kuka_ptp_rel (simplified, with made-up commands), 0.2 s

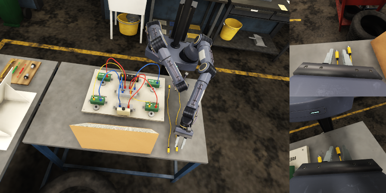R joints -25 80 18 61 -5 86 48, 347 141 34, -71 2 -71, 2 100 0, 28. L joints 8 81 15 29 -52 28 -159, 846 235 35, 71 4 -71, 6 -100 0, 28. Torso joints 581. Base. Camera 1311 44 1108, -57 -10 -82, -31 94 10

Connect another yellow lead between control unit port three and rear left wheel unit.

R: PTP_REL {A1 0.22, A2 1.95, A3 -0.51, A4 -0.54, A5 -0.37, A6 -1.34, A7 -0.75}
L: PTP_REL {A1 0.31, A2 1.67, A3 -0.79, A4 -0.28, A5 -0.37, A6 -1.59, A7 0.83}
